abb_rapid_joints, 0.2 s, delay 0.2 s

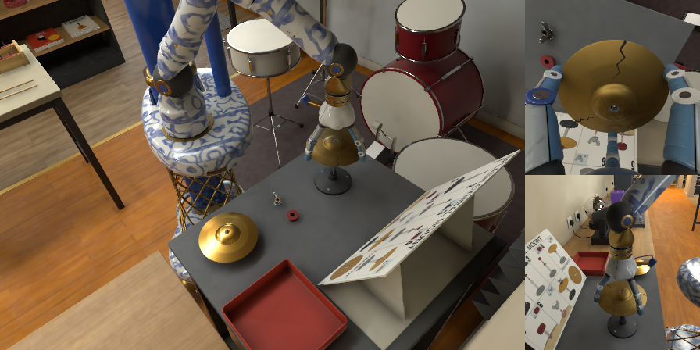R joints -47 27 2 101 -1 51 -44, 363 349 142, 0 0 -100, -6 100 0, 142, tips 0 -78 148, 71 41 146, -70 41 146. Torso joints 504. Base. Camera 1015 -16 824, -67 16 -72, 33 94 -9
MoveAbsJ [-47.4,27.2,1.9,101.4,-0.8,51.5,-43.9], vmax, fine, tool0;
g_MoveTo 142.1;
Set_thumb [0.0,-78.1,147.6];
Set_index [70.7,41.0,146.2];
Set_middle [-70.5,40.9,146.5];
Set_torso [504.0];
Set_base [0.0,0.0,0.0];

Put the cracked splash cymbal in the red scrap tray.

MoveAbsJ [-42.7,23.8,1.5,99.0,-0.5,57.4,-49.1], vmax, fine, tool0;
g_MoveTo 130.0;
Set_thumb [0.0,-44.3,151.7];
Set_index [24.1,13.8,150.5];
Set_middle [-23.9,13.6,150.4];
